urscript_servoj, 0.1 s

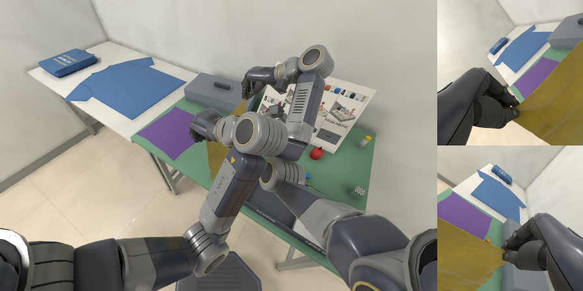R joints -8 59 22 74 27 -98 -48, 631 -103 1128, 19 25 -95, 59 75 31, 0, tips 14 44 125, 22 52 126, 4 52 127, -12 49 121, -28 50 109. L joints -62 45 12 101 -76 -112 38, 437 28 1129, 24 19 -95, -74 -59 -31, 0, tips 15 -39 125, 22 -51 126, 4 -49 126, -12 -49 121, -27 -49 110. Torso joints 643. Base. Head 0 52. Camera 110 -1 1498, 62 0 -79, 0 -100 0
servoj([-0.1467, 1.0250, 0.3845, 1.2875, 0.4775, -1.7100, -0.8450]) # right
rq_move(255) # right
set_thumb([0.014, 0.044, 0.125]) # right
set_index([0.022, 0.052, 0.126]) # right
set_middle([0.004, 0.052, 0.127]) # right
set_ring([-0.012, 0.049, 0.121]) # right
set_little([-0.028, 0.050, 0.109]) # right
servoj([-1.0891, 0.7798, 0.2167, 1.7706, -1.3258, -1.9618, 0.6676]) # left
rq_move(255) # left
set_thumb([0.015, -0.039, 0.125]) # left
set_index([0.022, -0.051, 0.126]) # left
set_middle([0.004, -0.049, 0.126]) # left
set_ring([-0.012, -0.049, 0.121]) # left
set_little([-0.027, -0.049, 0.110]) # left
set_torso([0.643])
set_base([0.000, 0.000, 0.0000])
set_head([0.0001, 0.9003])

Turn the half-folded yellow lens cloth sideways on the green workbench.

servoj([-0.1620, 1.0117, 0.3786, 1.2613, 0.4693, -1.6606, -0.8611]) # right
set_thumb([0.017, 0.060, 0.119]) # right
set_index([0.020, 0.041, 0.122]) # right
set_middle([0.005, 0.046, 0.124]) # right
set_little([-0.028, 0.049, 0.109]) # right
servoj([-1.1315, 0.7476, 0.3125, 1.7993, -1.3338, -1.8925, 0.6656]) # left
set_thumb([0.016, -0.058, 0.118]) # left
set_index([0.020, -0.040, 0.121]) # left
set_middle([0.004, -0.045, 0.124]) # left
set_ring([-0.012, -0.048, 0.121]) # left
set_little([-0.027, -0.049, 0.109]) # left
set_base([0.000, 0.000, -0.0002])
set_head([0.0017, 0.8982])
